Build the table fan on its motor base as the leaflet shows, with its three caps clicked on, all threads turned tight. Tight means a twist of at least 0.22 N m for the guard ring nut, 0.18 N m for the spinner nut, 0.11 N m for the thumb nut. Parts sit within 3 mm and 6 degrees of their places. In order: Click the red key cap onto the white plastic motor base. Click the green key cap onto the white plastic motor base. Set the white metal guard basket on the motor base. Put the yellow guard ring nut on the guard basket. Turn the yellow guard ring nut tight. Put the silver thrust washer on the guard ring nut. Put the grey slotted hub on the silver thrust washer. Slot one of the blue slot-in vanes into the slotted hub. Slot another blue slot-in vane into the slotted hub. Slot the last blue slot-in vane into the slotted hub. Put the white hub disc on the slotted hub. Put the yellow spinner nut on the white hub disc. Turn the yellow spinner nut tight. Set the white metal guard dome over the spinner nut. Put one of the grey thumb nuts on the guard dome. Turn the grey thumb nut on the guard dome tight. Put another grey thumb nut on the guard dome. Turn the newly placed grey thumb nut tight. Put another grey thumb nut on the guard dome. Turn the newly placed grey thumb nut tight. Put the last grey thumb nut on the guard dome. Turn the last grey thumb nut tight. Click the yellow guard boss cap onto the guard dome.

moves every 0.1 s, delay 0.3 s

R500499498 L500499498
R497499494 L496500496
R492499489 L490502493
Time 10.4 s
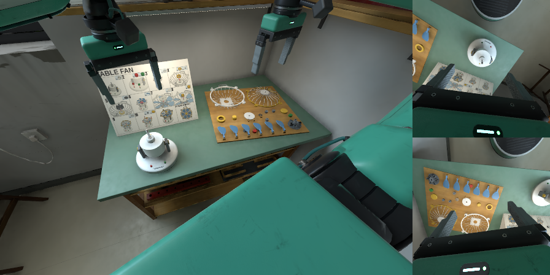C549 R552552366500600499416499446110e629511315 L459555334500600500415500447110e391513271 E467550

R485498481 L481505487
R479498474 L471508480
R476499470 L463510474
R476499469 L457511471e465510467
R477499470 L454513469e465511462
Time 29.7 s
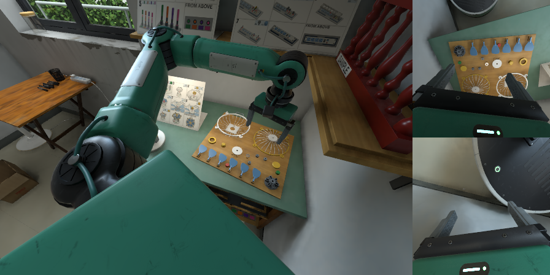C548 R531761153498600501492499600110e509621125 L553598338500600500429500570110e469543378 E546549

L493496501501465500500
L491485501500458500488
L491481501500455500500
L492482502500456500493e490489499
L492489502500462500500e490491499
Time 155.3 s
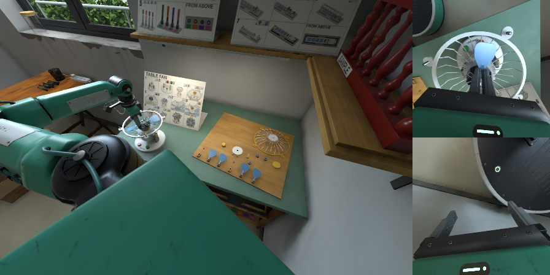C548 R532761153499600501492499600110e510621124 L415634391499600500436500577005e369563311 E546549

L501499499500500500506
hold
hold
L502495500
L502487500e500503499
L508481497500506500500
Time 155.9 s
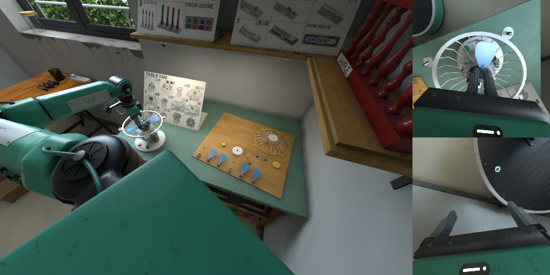C548 R532761153499600501492499600110e510621124 L415634390499600500436500577011e369563311 E546549

L519477493500516500500
L533481489500527500500
L545490486500538500500e505498514
L552498483500544500503e507498519
L554501483500546500500e510498524
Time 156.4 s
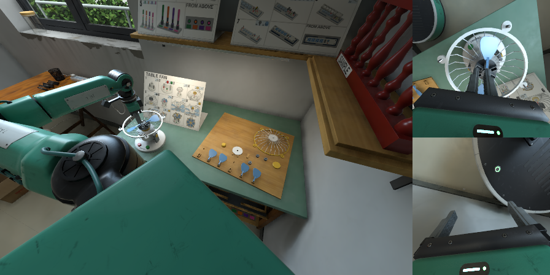C548 R532761153499600501492499600110e510621125 L423625388500600500455500589011e370562312 E546549

L553503482499546500500e512495528
L552506483499545500500e515496531
L553511482500545499500e519496534
L555515482500546499500e524494539
L554521482500545500500e529494543
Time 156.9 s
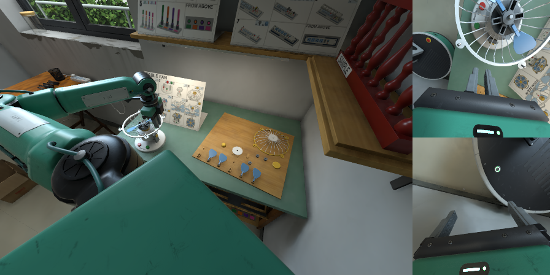C548 R531761153499600501492499600110e510621125 L451626378499600500537501593014e375561326 E546549

L554525482500545500500e534495545
L553527482499545499500
L553527482499545499500
L552527483500545499500
L552527482500544499500e555502541
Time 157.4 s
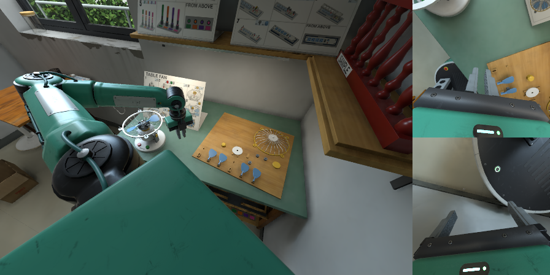C548 R531761153499600501492499600110e509621124 L480638368499600500595501532014e392558349 E546549

L546526484500539499500
L536523488501532499500
L523520491500521500500
L512517496500509500500
L504512498
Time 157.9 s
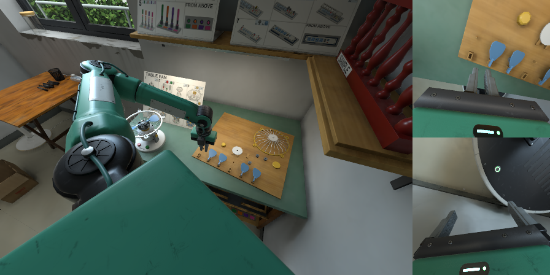C548 R531761153499600501492499600110e509621124 L504653360500600500591500458014e420560369 E546549

hold
hold
L500499499
hold
hold
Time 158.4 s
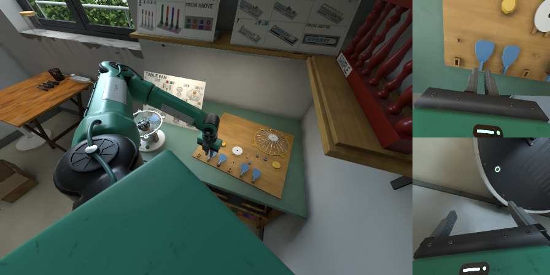C548 R531761153499600501492499600110e509621124 L507658359500600500587500450014e425562371 E546549

hold
L499499499
L498499499
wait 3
L500504499
L500509499
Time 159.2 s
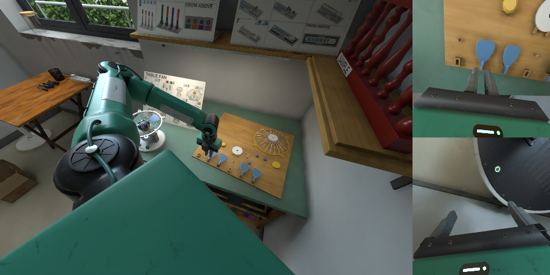C548 R531761153499600501492499600110e509621124 L507658359500600500587500451014e425562371 E546549

L500512500
L501511500
L501510499
L500508499
L500505499
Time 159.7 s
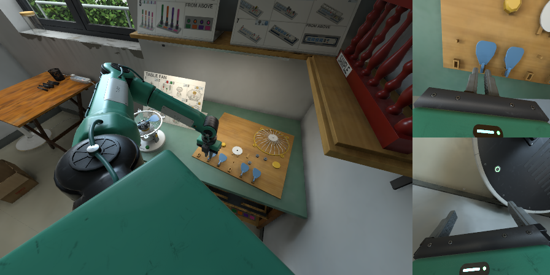C548 R531761153499600501492499600110e509621124 L507663359500600499587500451014e426563371 E546549

hold
L500499499
L500499499500501499486
L500499499
hold
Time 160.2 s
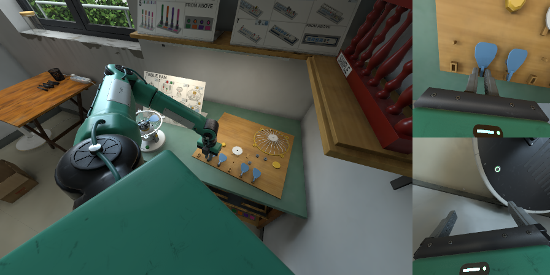C548 R531761153499600501492499600110e509621124 L507666359500600500587500451014e427564372 E546549

hold
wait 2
L499490499
L498480500
L493469502501498501500e483488494
L485461506501496501500e473485489
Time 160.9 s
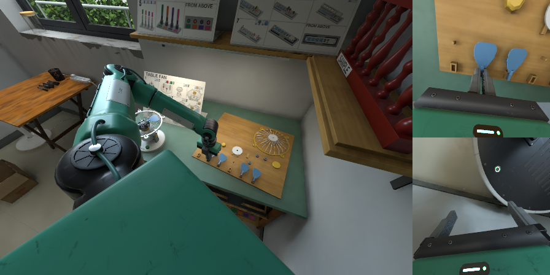C548 R531761153499600501492499600110e509621124 L507665359501600499586499450005e426564371 E546549

L471458512500494500500e457487478
L459459517499491500500e446492469
L453459520500489500500
L453460521500489501500
L453461521500490501500
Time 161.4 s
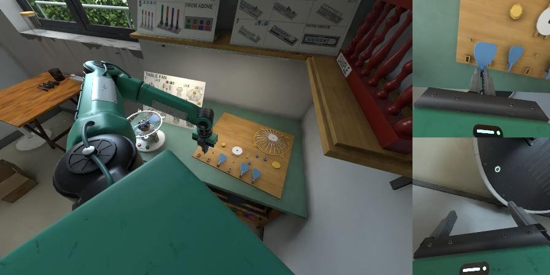C548 R531761153499600501492499600110e509621124 L497647363500600500590500456005e407558362 E546549

L452463521500490501500
L449468523500488501500e466507460
L446475525500487501500e471509462
L444484525500487500500e476509464
L443491526500487500500e481508468
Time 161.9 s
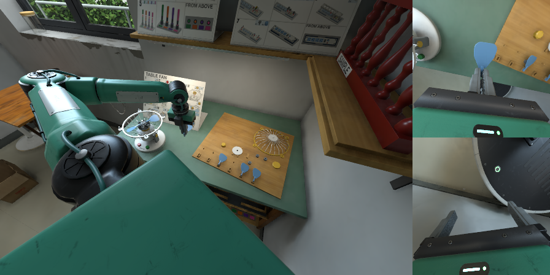C548 R531761153499600501492499600110e509621124 L472627375500600500597500475005e384559340 E546549

L442496527500487501500e485506473
L442499527500487501500e487503476
L444500525501487501500e491501482
L448500524501488501500e494502487
L459505519501490501500e497502493
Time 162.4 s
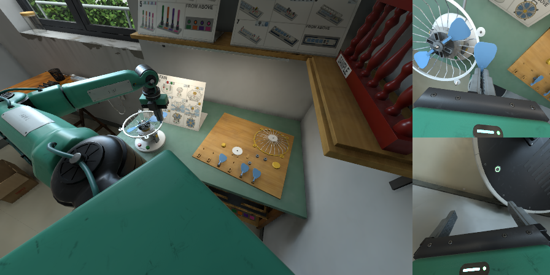C548 R531761153499600501492499600110e510621125 L441621390501600499600499499005e374564323 E546549

L473512513500493501500
L487516507
L497515503
L500509500
hold
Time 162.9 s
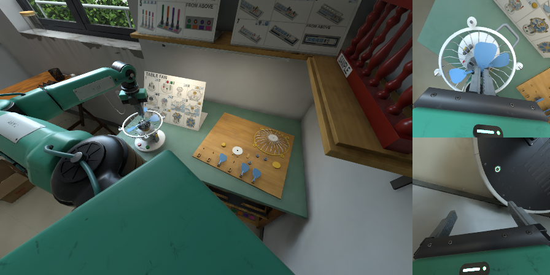C548 R532761153499600501492499600110e510621124 L419624400500600499599500517005e373563320 E546549

hold
hold
hold
hold
L502499500
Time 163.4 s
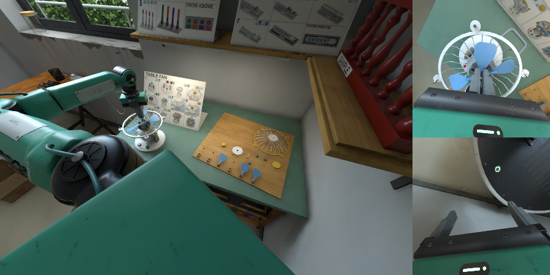C548 R532761153499600501492499600110e510621124 L419628400500600500599500517005e373563320 E546549

L503499500
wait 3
L501501500
L501503500
L501504500500501500500
L501505500
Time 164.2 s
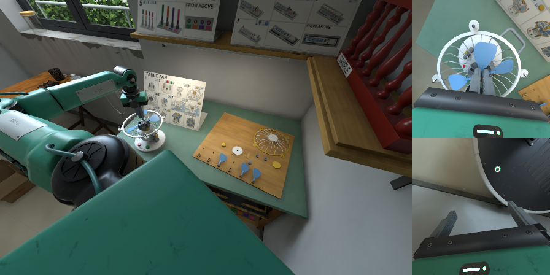C548 R532761153499600501492499600110e510621124 L419628400500600500599500517005e373563320 E546549

L501505500
L501504500
L501505500
L501505500500499500500
L501505499
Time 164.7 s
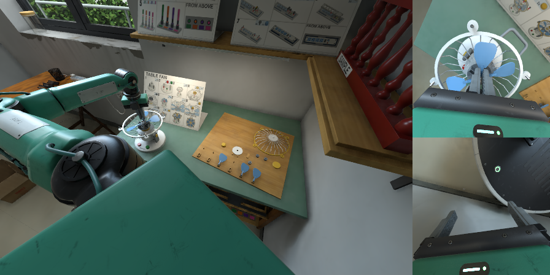C548 R532761153499600501492499600110e510621124 L419631400500600500599500516005e373563321 E546549

L501505499500498500500e501504501
L501504499
L501501500500499500500
hold
hold
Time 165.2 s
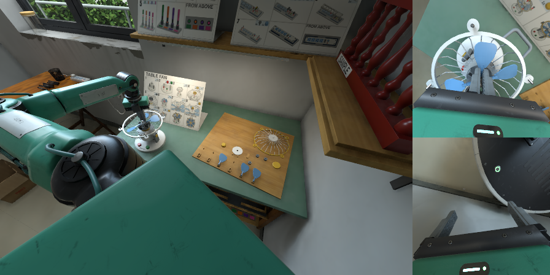C548 R532761153499600501492499600110e510621125 L419634400500600499598500518005e373564321 E546549

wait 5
L501499500500500500510
L501499500500500500506
hold
hold
L501495499
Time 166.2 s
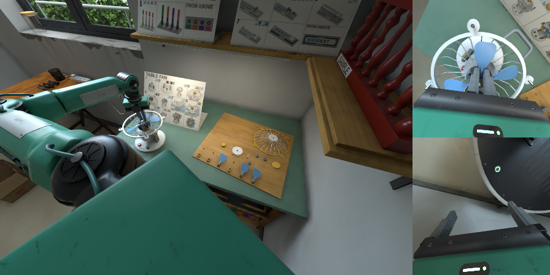C548 R531761153499600501492499600110e510621125 L419634401500600499598500519011e373564321 E546549

L501487499
L507480496500502500500
L519476491500504500500
L533480484500506500500e501501502
L546490478500509500500e504501508
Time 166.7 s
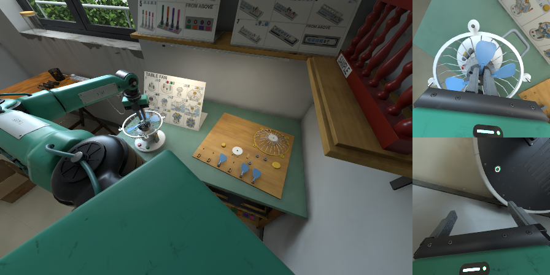C548 R532761153499600501492499600110e510621124 L420630400500600499598500518011e373563321 E546549

L553498475500511500503e507498514
L556501474500511500500e509497518
L555503474500510500500e513497523
L555506474500511500500e514495526
L554510475499511500500e519494531
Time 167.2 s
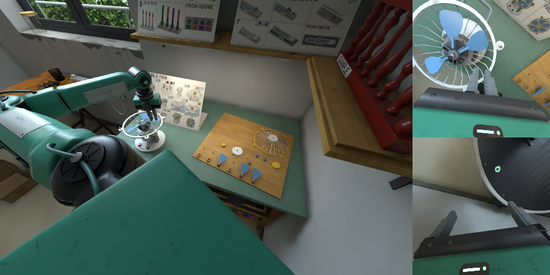C548 R531761153499600501492499600110e510621125 L444625389500600500600500501014e375563326 E546549

L553514475499510500500
L553517476500510499500
L552521475500510499500
L551522475500510499500
L551522476500510500500
